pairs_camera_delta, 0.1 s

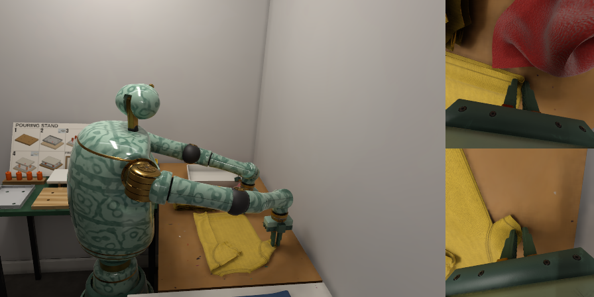R 221 396 1484, -7 94 34, 97 -2 24, 13. L 94 305 1716, -16 94 30, 94 6 33, 11. Base. Camera 878, 7 -94 -34

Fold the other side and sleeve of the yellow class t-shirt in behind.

R: position x=-3 y=+3 z=+0 rotation rx=-0.1 ry=+0.0 rz=+0.0 grip=-3 | L: position x=-2 y=+1 z=-1 rotation rx=-0.1 ry=+0.0 rz=+0.2 grip=-3 | base forward=+0 left=+0 turn_left=+0.0
